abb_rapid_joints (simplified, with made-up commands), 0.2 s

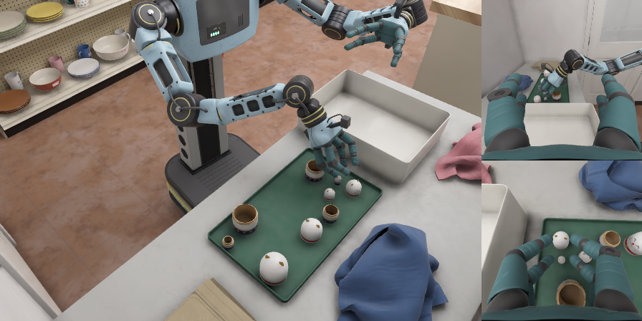R joints 53 11 -42 80 21 -76 120, 681 -68 876, 68 12 -72, 18 -98 0, 24, tips 19 -20 131, 19 20 131, -19 20 131, -19 -20 131. L joints 43 37 -13 86 -60 77 -148, 546 153 1058, 14 -99 -7, -99 -14 -3, 112, tips 19 66 131, 19 -66 131, -19 -66 131, -19 66 131. Torso joints 589. Camera 1036 -665 1589, -55 42 -72, 63 78 -2
T_ROB_R: MoveAbsJ [53.3,11.4,-41.7,79.8,20.9,-75.5,119.6], v10, fine, tool0;
T_ROB_R: g_MoveTo 24.2;
T_ROB_R: Set_thumb [18.6,-20.2,131.3];
T_ROB_R: Set_index [18.6,20.2,131.2];
T_ROB_R: Set_middle [-18.6,20.2,131.2];
T_ROB_R: Set_ring [-18.6,-20.1,131.2];
T_ROB_L: MoveAbsJ [42.9,36.8,-12.8,86.4,-60.0,77.2,-147.8], v10, fine, tool0;
T_ROB_L: g_MoveTo 111.7;
T_ROB_L: Set_thumb [18.6,66.1,131.0];
T_ROB_L: Set_index [18.6,-66.2,131.0];
T_ROB_L: Set_middle [-18.6,-66.2,131.0];
T_ROB_L: Set_ring [-18.6,66.2,131.0];
Set_torso [588.8];

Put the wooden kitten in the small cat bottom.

T_ROB_R: MoveAbsJ [53.8,11.4,-41.7,80.2,21.2,-76.2,119.6], v20, fine, tool0;
T_ROB_R: g_MoveTo 24.5;
T_ROB_R: Set_thumb [18.6,-20.8,131.3];
T_ROB_R: Set_index [18.6,20.5,131.3];
T_ROB_R: Set_middle [-18.6,20.5,131.3];
T_ROB_R: Set_ring [-18.6,-20.4,131.3];
T_ROB_L: MoveAbsJ [43.5,36.8,-12.6,86.5,-60.2,77.4,-147.0], v20, fine, tool0;
Set_torso [579.5];
